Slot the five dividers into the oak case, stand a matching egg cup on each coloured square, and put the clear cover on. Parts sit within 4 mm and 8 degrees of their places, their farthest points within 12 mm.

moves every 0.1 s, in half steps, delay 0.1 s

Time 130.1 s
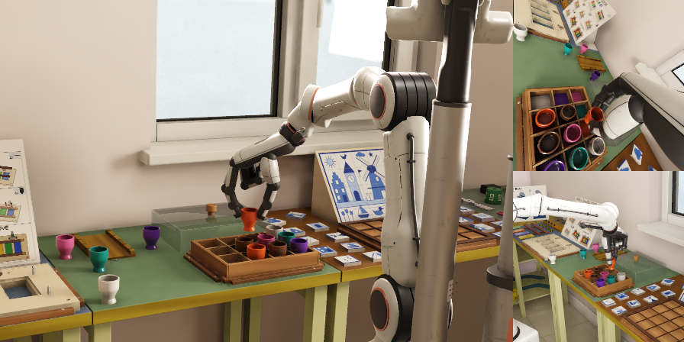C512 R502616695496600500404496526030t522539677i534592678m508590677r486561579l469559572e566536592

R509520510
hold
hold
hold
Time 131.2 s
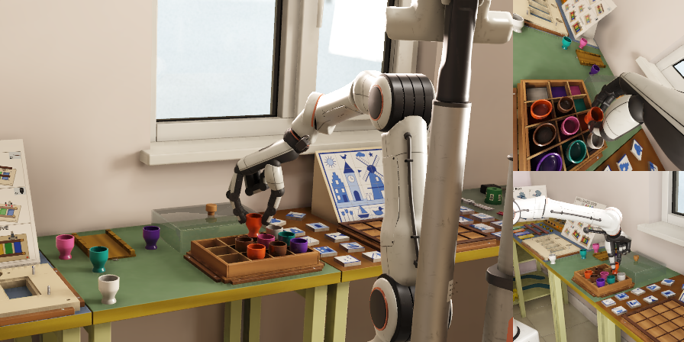C512 R503620697496600501404496527030t522539677i534592678m508590677r486561579l469559572e566537595

R503520497
R503526497
R501528499
R500522497
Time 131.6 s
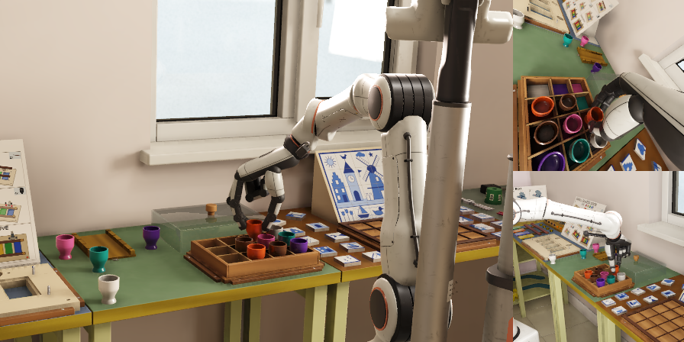C512 R504625697496600501404496527030t522539677i534592678m508590677r486561579l469559572e566537596

R501516499
R501510499
R501506499
hold
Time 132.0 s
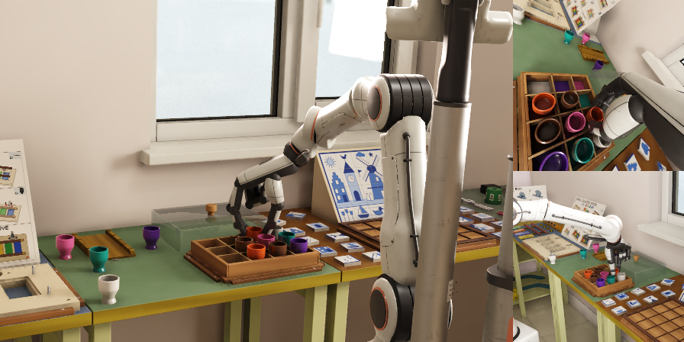C512 R504628697496600501404496527030t521539677i534592678m508590677r486561579l469559572e566538597

hold
R499502499t501506499i499496499m500498499
Rt500499500i500499500m500499500
Ri500501500m500501500
R501502499t500499500i500502500m500502500
R501498499t500498500i500502500m500502500
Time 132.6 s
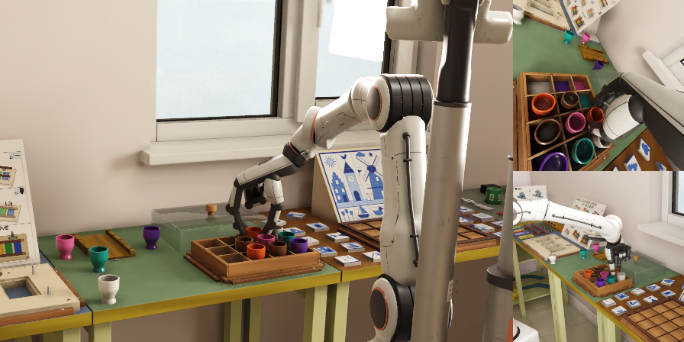C512 R503628697497600501404496527033t521538677i534593679m508591678r486561579l469559572e565538597

R501492499t500497500i500503500m500503500
R501476499t500490500i500509500m500509500r500498505l500500503
R499458496t500487500i500513500m500514500l500498505
R487456480t500490500m500512500r500498510l501496506
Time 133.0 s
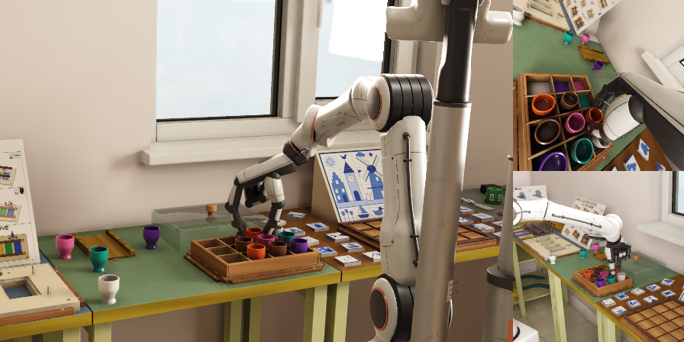C512 R504626697496600501404496527042t521534677i534598679m508596678r486560580l469559573e566538596

R472460463r500498507l501498506
R453468443t500499500r500500505
R441476427r500500503l500501504
R436484421r500500503l501500502
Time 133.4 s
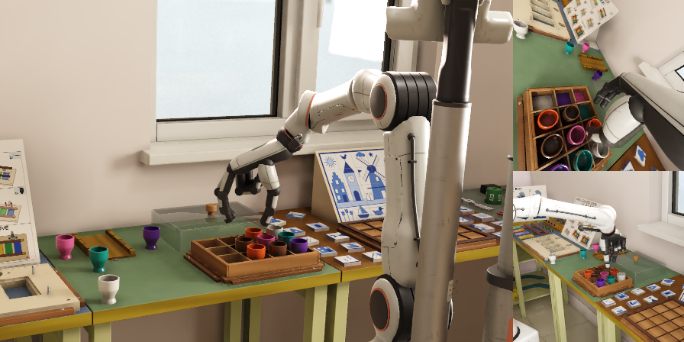C512 R497618690496600501404496527063t521524677i534608679m509608678r486558590l469556581e566536590

R434486419l501500502
R433490418r500499502l501499502
R434494416
R436496418
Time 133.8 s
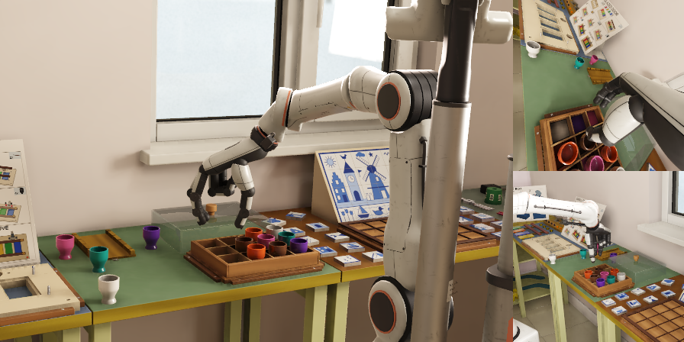C512 R483615672497600501404497527063t521524677i534608679m509608678r486558593l470556584e568534579

R432496416499500501500
R432496416
R432498416
R434498419
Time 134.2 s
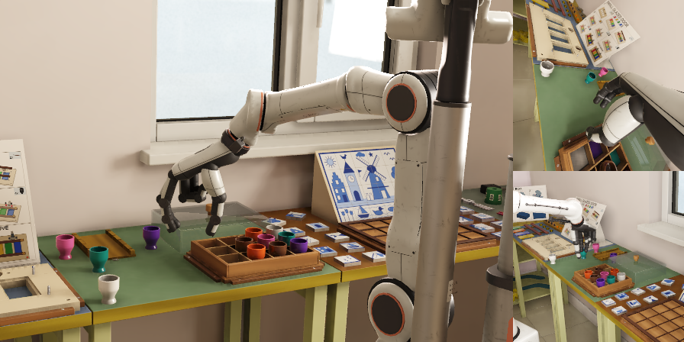C512 R468615654497600501404497527063t521524677i534608679m509608678r486557594l470555585e570533574

R436502418
R434504416
R433506418
R433508418
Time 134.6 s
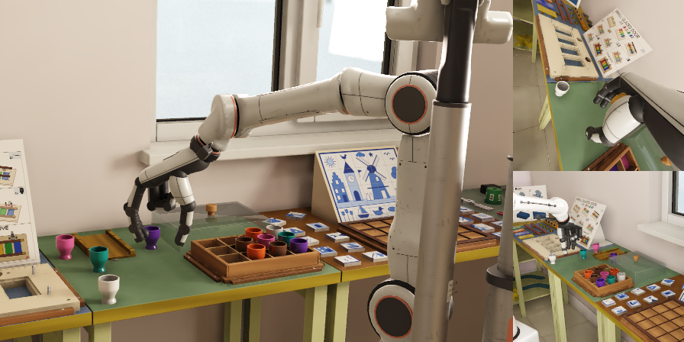C512 R453616636497600501404497527063t521524677i534608679m509608678r486557594l470555585e570533572

R434512419
R441516427
R450524440
R468530459
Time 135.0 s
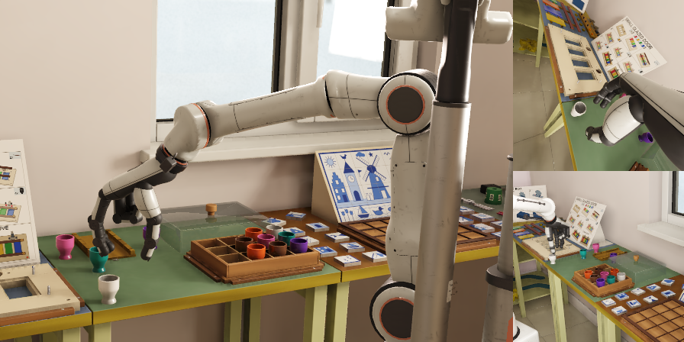C512 R439619619498600501404498527063t521524677i534608679m509608678r486557594l470555585e566534574

R483532478
R496518493
hold
hold
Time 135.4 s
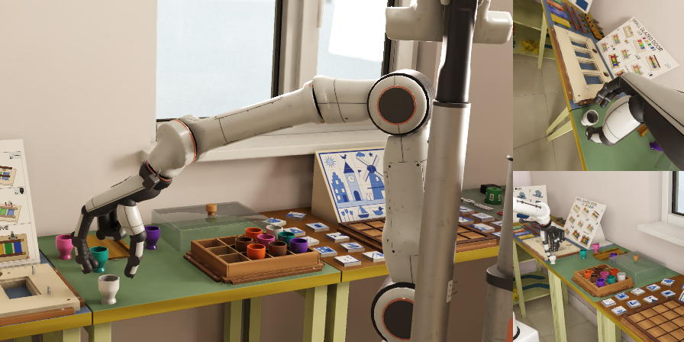C512 R434624613497600500404497527063t521524677i534608679m509608678r486557594l470555585e563534575

hold
R501500501
hold
R501506501t500505500i500493499m500495500
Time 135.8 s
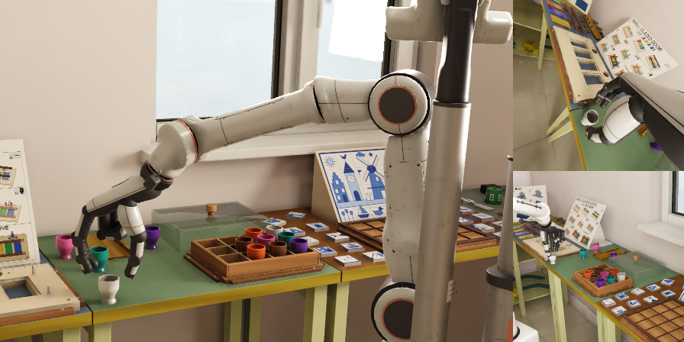C512 R434624613497600500404497527063t521524677i534608679m509608678r486557594l470555585e563534574

R504516502
R504524502t500505500i500494500m500495500
R501524501t500504500i500496500m500495500
R503520500t500504500i500496500m500495500
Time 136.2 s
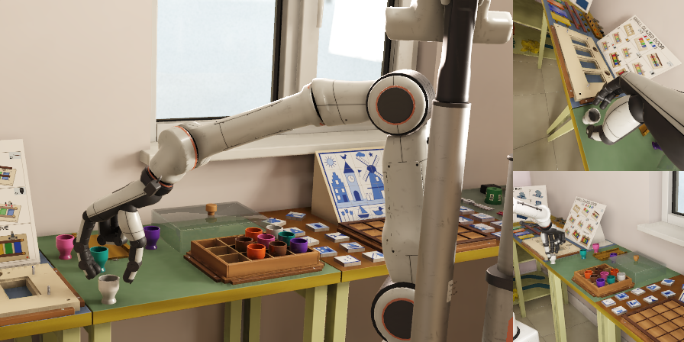C512 R434628613497600500404497527052t521529677i534601678m508603678r486557594l470555585e562534575

R503512500t500504500i500495500m500495500
R501504499t500504500i500495500m500495500
R500500500t500505500i500495500m501495500
Rt500505500i500495500m501495500
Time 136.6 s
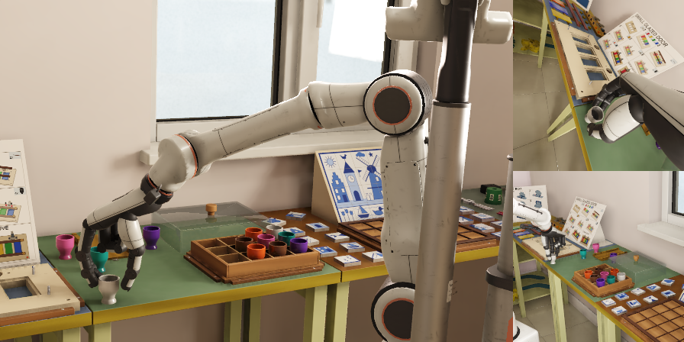C512 R434631613497600500404497527041t521533677i534595678m508597678r486557594l470555585e561534575

Rt500505500i500495500m500495500
Rt500501500i500499500m500495500
Rm500499500
R504488502t500506499i499497499m500499499r500500499l500500499
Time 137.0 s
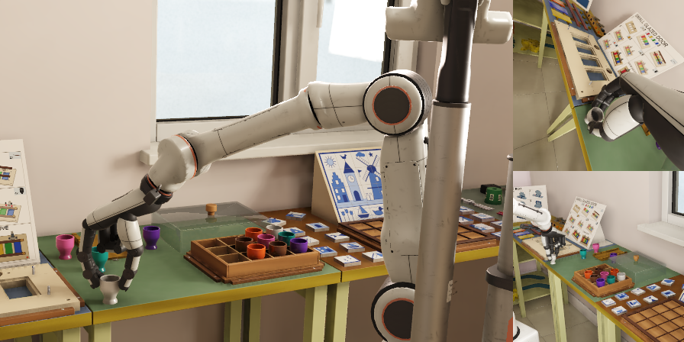C512 R434631613497600500404497527033t521537677i534591678m509591678r486557594l470555585e561534575

R507468505t501511498i499495499m500497499r500500496l500501497
R523454517t501511498i499494499l501501496
R545452535t501511497m500495498r500500496l501501496
R567460550r500500496l501501496
